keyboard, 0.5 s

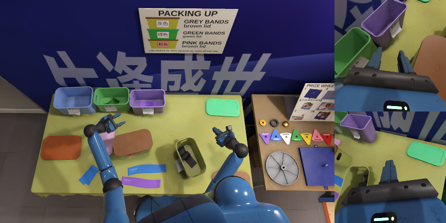R 281 1253 396, -40 61 68, 86 0 51, 0. L -284 1289 477, 55 64 54, 53 24 -82, 45. Base. Camera 2247, 0 93 38, 100 0 0

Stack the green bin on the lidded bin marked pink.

B 29 129 -8.9
